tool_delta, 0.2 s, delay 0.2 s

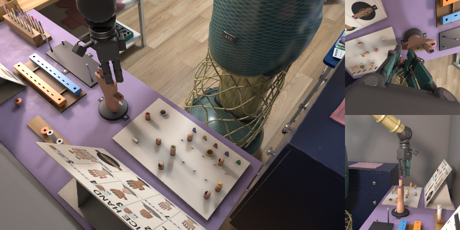R -161 574 543, 0 100 -1, -28 1 96, 17. Camera 1628, 2 82 57, 100 -2 0

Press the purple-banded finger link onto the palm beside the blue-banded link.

R543571464499500571483
